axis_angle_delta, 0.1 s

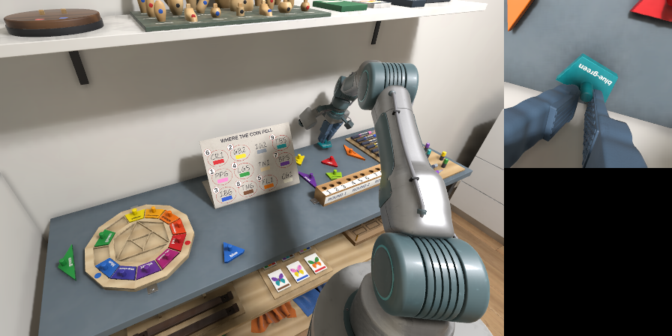R 520 -606 862, 26 -5 -96, 33 94 4, 11. Base. Camera 68 364 1467, 53 -61 -59, -75 -66 1

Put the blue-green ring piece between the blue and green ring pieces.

position: -1.0 3.4 2.8; rotation: -0.06 -0.06 1.00 4.5; gripper: 0.9
base: 0.0 0.0 0.0
